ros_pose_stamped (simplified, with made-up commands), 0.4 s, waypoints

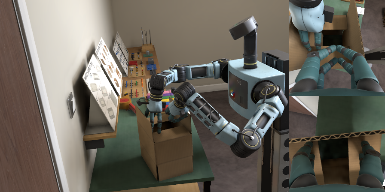R 565 -2 1028, 24 0 -97, 1 -100 0, 112, tips 18 -66 131, 19 67 131, -19 68 130, -19 -69 130. L 472 89 1093, 5 -64 -77, -100 -7 0, 0, tips 19 4 131, 19 -8 131, -19 -4 131, -19 9 130. Base. Camera 823 1419 1756, -15 -92 -37, -97 21 -11
right_pose: {position: {x: 0.5651, y: -0.0022, z: 1.0276}, orientation: {x: 0.993, y: 0.007, z: 0.120, w: 0.001}}
right_gripper: {position: 0.1117}
right_thumb: {thumb_x: 0.0181, thumb_y: -0.0663, thumb_z: 0.1307}
right_index: {index_x: 0.0186, index_y: 0.0666, index_z: 0.1313}
right_middle: {middle_x: -0.0186, middle_y: 0.0680, middle_z: 0.1304}
right_ring: {ring_x: -0.0186, ring_y: -0.0688, ring_z: 0.1300}
left_pose: {position: {x: 0.4718, y: 0.0887, z: 1.0927}, orientation: {x: 0.688, y: -0.641, z: 0.250, w: 0.232}}
left_gripper: {position: 0.0000}
left_thumb: {thumb_x: 0.0186, thumb_y: 0.0045, thumb_z: 0.1306}
left_index: {index_x: 0.0186, index_y: -0.0084, index_z: 0.1306}
left_middle: {middle_x: -0.0186, middle_y: -0.0043, middle_z: 0.1305}
left_ring: {ring_x: -0.0186, ring_y: 0.0086, ring_z: 0.1302}
base: {forward: 0.0000, left: 0.0000, turn_left: 0.000}

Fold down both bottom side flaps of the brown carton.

right_pose: {position: {x: 0.5655, y: -0.0025, z: 1.0256}, orientation: {x: 0.993, y: 0.007, z: 0.120, w: -0.001}}
right_gripper: {position: 0.1116}
right_thumb: {thumb_x: 0.0181, thumb_y: -0.0657, thumb_z: 0.1311}
right_index: {index_x: 0.0186, index_y: 0.0665, index_z: 0.1314}
right_middle: {middle_x: -0.0186, middle_y: 0.0617, middle_z: 0.1324}
right_ring: {ring_x: -0.0186, ring_y: -0.0631, ring_z: 0.1322}
left_pose: {position: {x: 0.4193, y: 0.0947, z: 1.1438}, orientation: {x: 0.707, y: -0.660, z: 0.188, w: 0.174}}
left_gripper: {position: 0.0003}
left_thumb: {thumb_x: 0.0186, thumb_y: 0.0023, thumb_z: 0.1296}
left_index: {index_x: 0.0186, index_y: -0.0037, index_z: 0.1289}
left_middle: {middle_x: -0.0186, middle_y: -0.0010, middle_z: 0.1286}
left_ring: {ring_x: -0.0186, ring_y: 0.0051, ring_z: 0.1285}
base: {forward: 0.0000, left: 0.0001, turn_left: 0.000}
